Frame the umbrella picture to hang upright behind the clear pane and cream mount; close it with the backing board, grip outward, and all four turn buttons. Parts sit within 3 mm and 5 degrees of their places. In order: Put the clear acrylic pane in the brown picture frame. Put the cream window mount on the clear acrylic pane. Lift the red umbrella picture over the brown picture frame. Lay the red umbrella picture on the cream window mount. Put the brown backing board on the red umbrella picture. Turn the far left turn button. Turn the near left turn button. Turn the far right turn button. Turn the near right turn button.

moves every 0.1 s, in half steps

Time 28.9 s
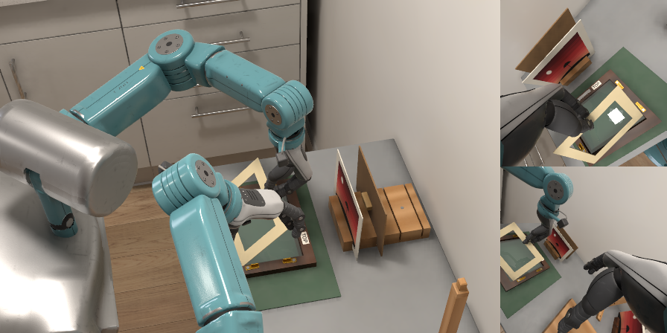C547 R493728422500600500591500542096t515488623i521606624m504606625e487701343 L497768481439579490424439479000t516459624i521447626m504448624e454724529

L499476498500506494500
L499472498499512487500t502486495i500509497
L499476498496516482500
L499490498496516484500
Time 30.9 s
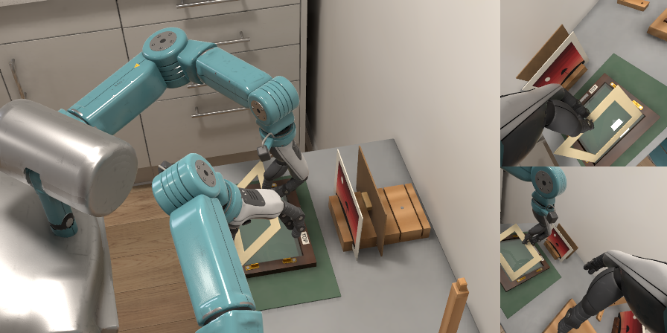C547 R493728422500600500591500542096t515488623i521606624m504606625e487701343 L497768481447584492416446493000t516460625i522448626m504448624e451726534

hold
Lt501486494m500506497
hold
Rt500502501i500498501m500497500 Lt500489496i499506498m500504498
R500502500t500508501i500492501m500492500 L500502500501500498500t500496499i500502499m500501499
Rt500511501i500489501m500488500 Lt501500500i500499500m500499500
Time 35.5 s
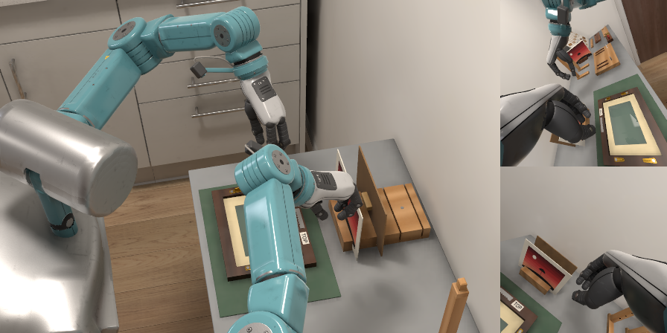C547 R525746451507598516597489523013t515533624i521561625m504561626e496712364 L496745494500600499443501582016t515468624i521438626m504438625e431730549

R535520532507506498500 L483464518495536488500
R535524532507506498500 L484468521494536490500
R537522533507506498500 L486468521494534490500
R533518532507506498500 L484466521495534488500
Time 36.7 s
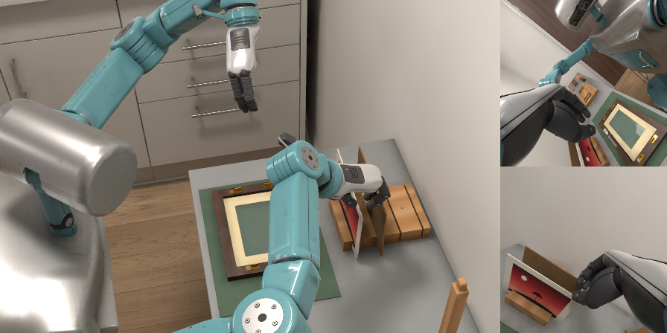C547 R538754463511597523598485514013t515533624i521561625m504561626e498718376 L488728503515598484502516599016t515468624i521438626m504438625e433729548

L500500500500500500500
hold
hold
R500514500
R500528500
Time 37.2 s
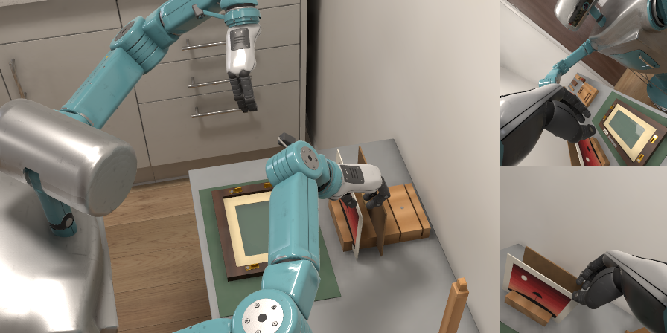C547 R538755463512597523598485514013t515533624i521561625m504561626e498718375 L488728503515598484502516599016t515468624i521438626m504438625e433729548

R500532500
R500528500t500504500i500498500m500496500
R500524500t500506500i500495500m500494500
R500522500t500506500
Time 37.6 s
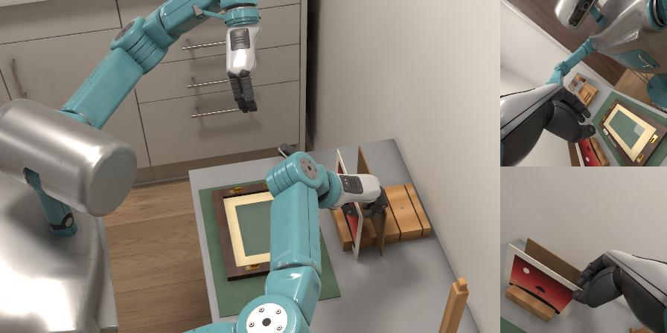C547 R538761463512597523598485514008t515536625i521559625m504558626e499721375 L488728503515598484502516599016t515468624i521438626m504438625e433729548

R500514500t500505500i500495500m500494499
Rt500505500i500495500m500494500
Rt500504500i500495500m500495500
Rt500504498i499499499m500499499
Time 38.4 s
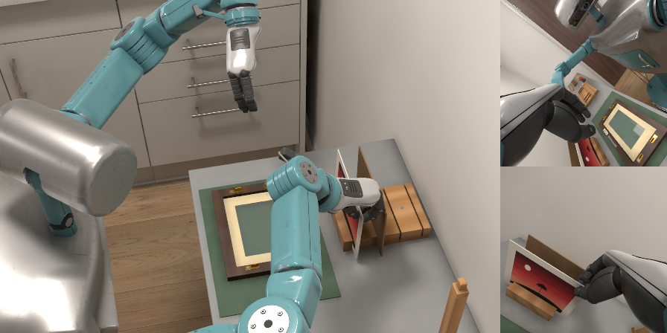C547 R538762463511597523598485514000t515541624i521554625m504554625e499722375 L488728503515598484502516599016t515468624i521438626m504438625e433729548

R502454501
R499436502
R496424499501500498500
R492412498501498498500
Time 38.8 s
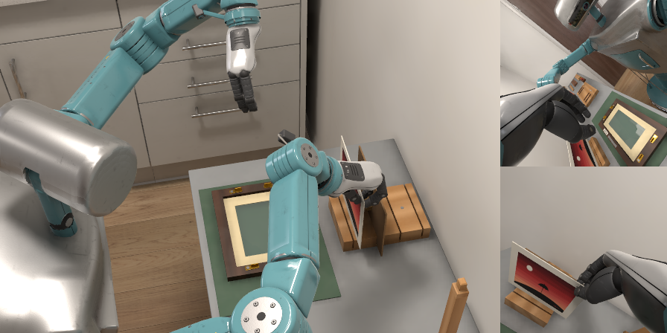C547 R538750463512597523598485514000t515541624i521554625m504554625e497716376 L488728503515598484502516599016t515468624i521438626m504438625e433729548

R488410497499492496500 L501498496500502500500
R477432494495476495500 L509494475501508498500e515488490
R470460490494458492500 L520486449501518498500e538482473
R466482487492448492500 L528480425501526496500e557478457
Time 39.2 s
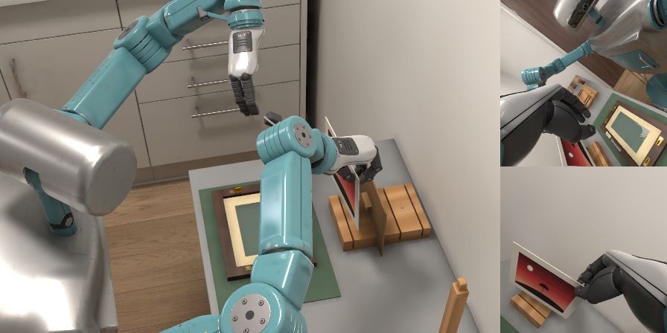C547 R533736462512597522593481531000t515541624i521554625m504554625e496711372 L490726498515598484509515598016t515468624i521438626m504438625e437727545

R464494486489444493500 L532478411499532496500e571476442
R464500488489442493500 L532476405500534494500e572476432
R464502488491442494500 L533480405500534494500e568472425
R464502486491444494500 L532498411502532494500
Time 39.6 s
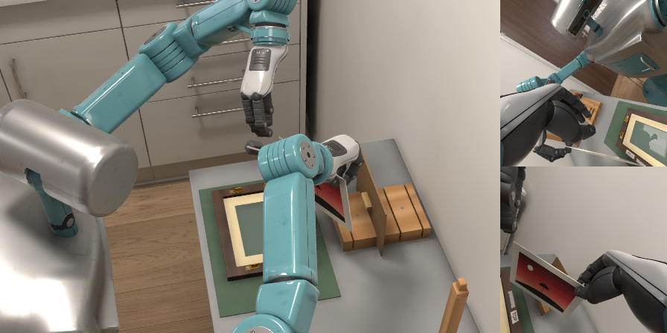C547 R526735459509598519571480567000t515541624i521554625m504554625e497714363 L497722478514597480533515593016t515468624i521438626m504438625e452721531

R464500486489448493500 L529520421501526496500
R473502491491458495500 L522536450501514498500
R483500495495470497500 L512540478
R488500497496482499500 L504530493
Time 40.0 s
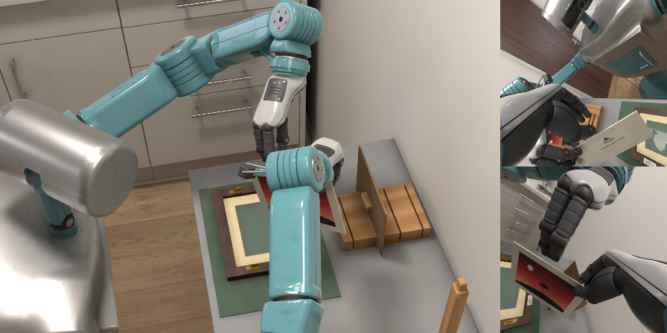C547 R520735457508598516546482587000t515541624i521554625m504554625e498717360 L502728467513597479544513589016t515468624i521438626m504438625e458723523

R492500498498490499500 L501516496498500499500
L501506498
hold
hold
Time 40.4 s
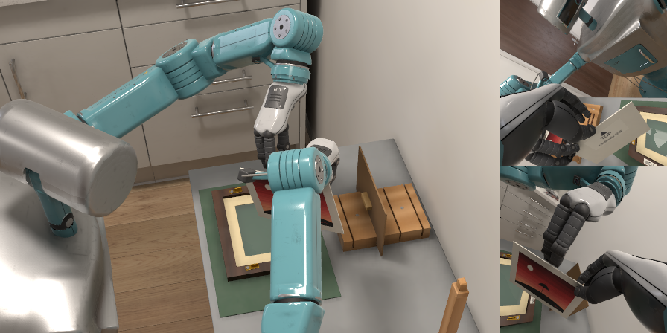C547 R519735456507598516542483589000t515541624i521554625m504554625e498717359 L502730466513597479544514589016t515468624i521438626m504438625e459725524

hold
L504514501502504494500
L506528500505510491500
L507530498504508493500
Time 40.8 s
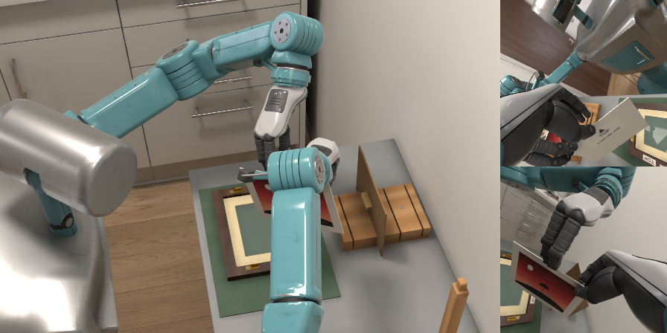C547 R519735456507598516542483589000t515541624i521554625m504554625e498717359 L503733466516597479548511587016t515468624i521438626m504438625e459727524

L503526495501504496500t500497500i500504500m500503500e498508506
L503524495t500495500i500506500m500505500
Rt500509497i500494498 L503522495t500495500i500506500m500505500
L503514497t500495500i500507500m500505500
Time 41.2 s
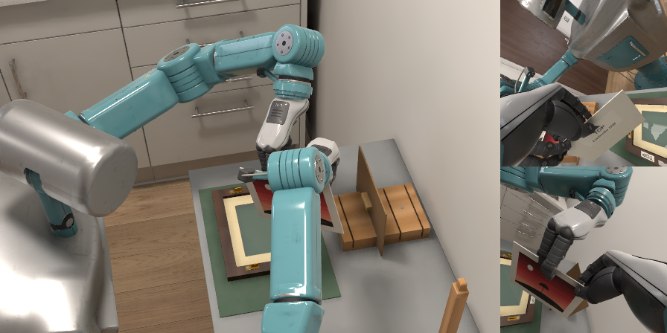C547 R519735456507598516542483589000t515541624i521554625m504554625e498717359 L503738465517596480549510586007t515464624i521443626m504442625e459729525

Lt500495500i500507500m500505500
Lt500495500m500505500
Lt500495500m500505500
Lt500496498i500505498m500501499
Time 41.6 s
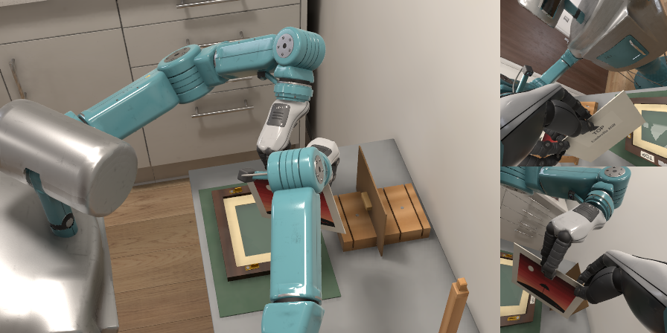C547 R519735456507598516542483589000t515541624i521554625m504553625e498717359 L504739465517596480549510586000t515461625i521447626m504447626e459729525

Lt501492496i499508497m500501498
Rt500507498i499495498m501497499 Lt501488495i499510496m500502498
Rt500502499i500498499m500499499 Li499508497
Rt500499500i500501500m500501500 Li499509497
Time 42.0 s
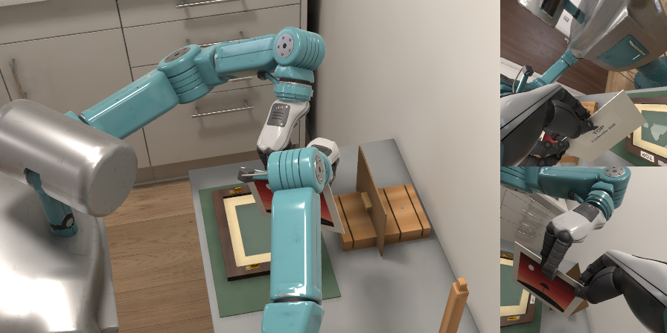C547 R519735456507598516542483589000t515541624i521554625m504553625e498717359 L504739465517596480549510586000t515460624i521449626m504447625e459729525

R500500500498498501500t500499500i500502500m500502500
R500496500t500499500i500502500m500502500
R500478500500500500500t500498500i500503500m500503500
R499458498502502499500 L500504500
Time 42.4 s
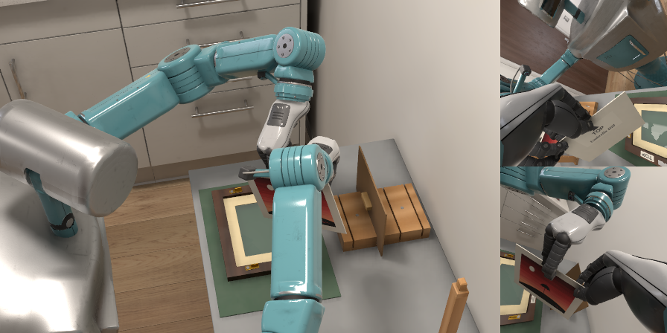C547 R519733456507599515541484590002t515539624i521556625m504556625e498716360 L504739465517596480549510586000t515461624i520449626m504447625e459729525

R488454484500510500500t500492500i500507500m500508500 L500518500
R475462469497520503500t500487500i500512500m500512500 L500534500502496501500
R460480448495532505500t500483500i500516500m500516500 L499534502503484505500
R448496432492540508500t500487500m500512500e475464446 L497524505506472510500
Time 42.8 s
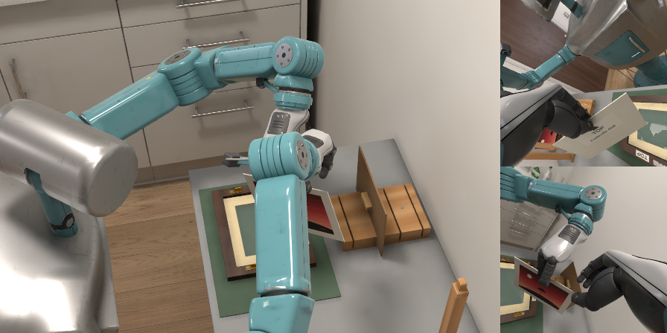C547 R514726450507599512554486583026t515527624i521568625m504568625e495710356 L504744465517597481545509589000t515461624i520449626m504447625e458732527

R440504422491546510500e471462447 L495516509507460512500
R439506419491548510500e469464452 L495512509509452513500
R440508422491546510500t501498500e469468461 L497512512510448515500
R443506425490544508500 L497510512510448517500
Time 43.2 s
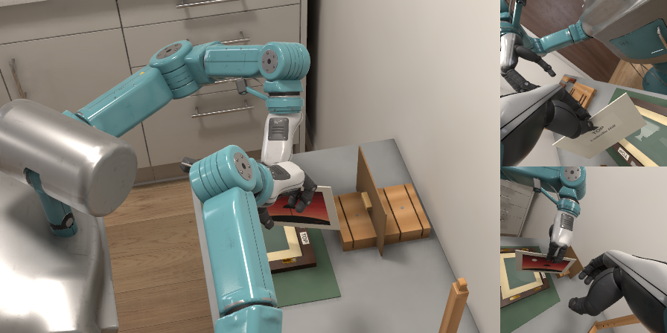C547 R501727433504600505579494561040t515519624i521575625m504575625e489703346 L503748468511599493512506599000t515461624i520449626m504447625e453732533

R453506436492538508500 L497510512510446517500
R463504453494528507500 L497510512510446517500e476478519
R480502474495516505500 L499512512510446517500
L498512514510444517500
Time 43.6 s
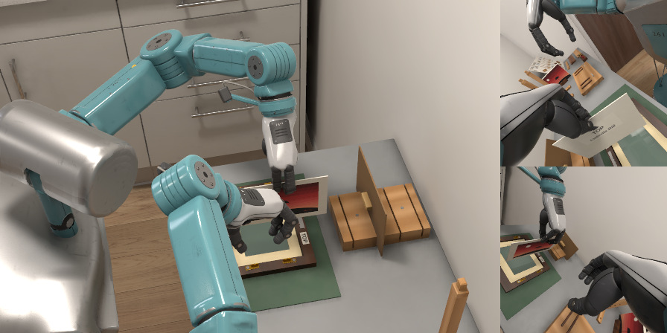C547 R493728422501600501590499543041t515519624i521575625m504575625e484699342 L502750471499600503473497596000t515461624i520449626m504447625e449728536

R500500500 L498512514510444517500
L496512514510446517500
L497512512510446515500
L498512514512446516500
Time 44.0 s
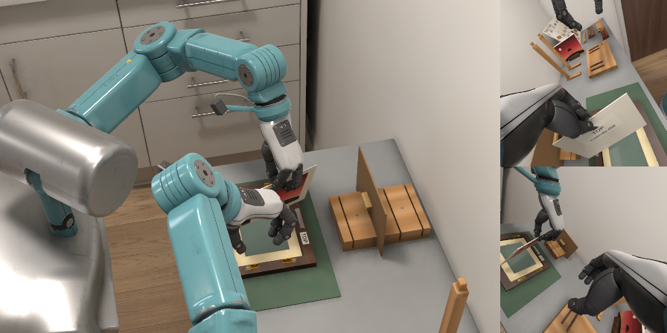C547 R493728422500600500591500542041t515519624i521575625m504575625e484698342 L501753474485599507438485577000t515461624i520449626m504447625e446725538

L498512514512446518500e495472495
L498512514510444517500
L496512514510444517500
L496512515510446517500
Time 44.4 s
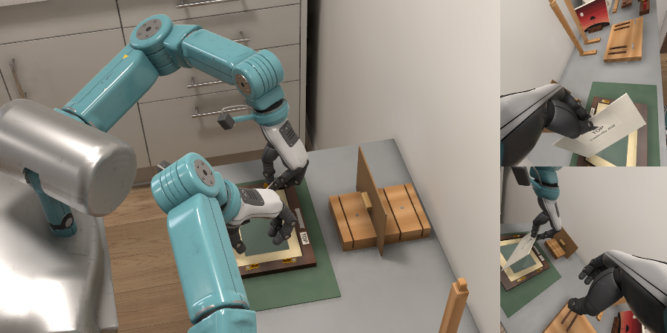C547 R493728422500600500591500542041t515519624i521575625m504575625e484698342 L499755477469595505415470544000t515461624i520449626m504447625e446720536

L498512514510446515500
L498512514512446516500
L498512514510450515500
L496510514509456515500e503482490
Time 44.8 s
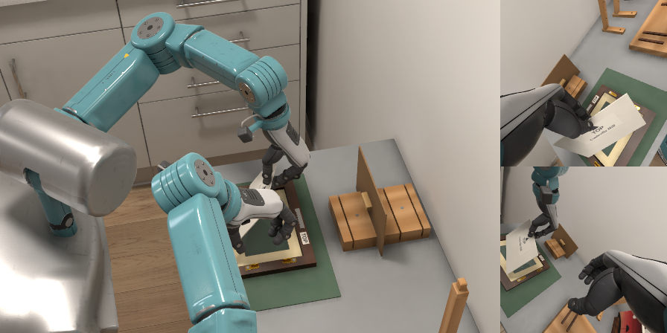C547 R493728422500600500591500542041t515519624i521575625m504575625e484698342 L498758480458591498410458507000t515461624i520449626m504447625e447717534

L497508512507464512500e503486490
L498504508506472508500
L499504504505482505500
L499502502501492502500
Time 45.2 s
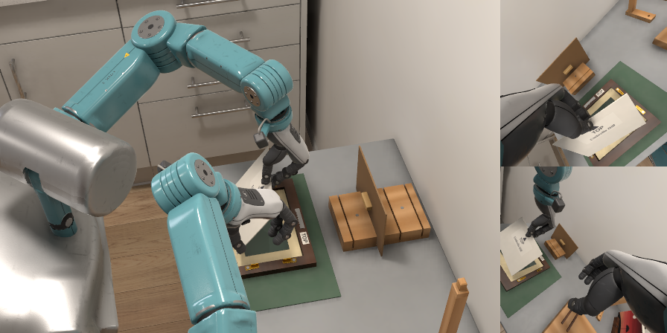C547 R493728422500600500591500542041t515519624i521575625m504575625e484698342 L498759481453588492413452486000t515461624i520449626m504447625e447715533

L499502502
L499502502500500500500
hold
hold
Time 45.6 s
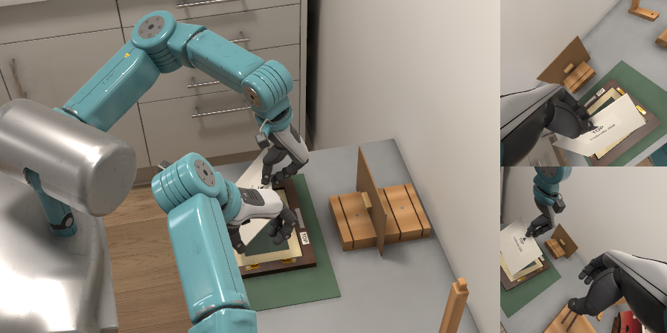C547 R493728422500600500591500542041t515519624i521575625m504575625e484698342 L498759481453588491414452485000t515461624i520449626m504447625e447715533

L501508498503494505500
L503518497506486508500
L503522495508484508500
L501520496508486508500
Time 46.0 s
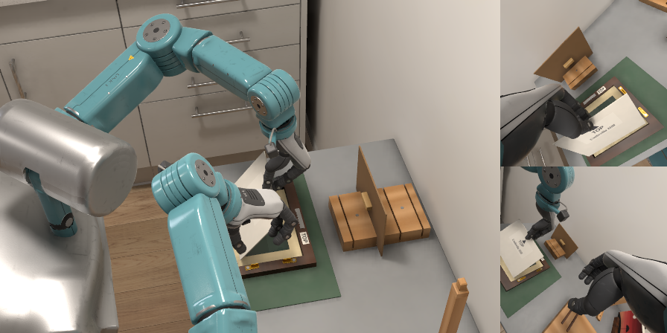C547 R493728422500600500591500542041t515519624i521575625m504575625e484698342 L498763481449585491418448475000t515461624i520449626m504447625e450716530

L501522498504492507500
L502522499501498504500
L501514496499500502500
L500504492
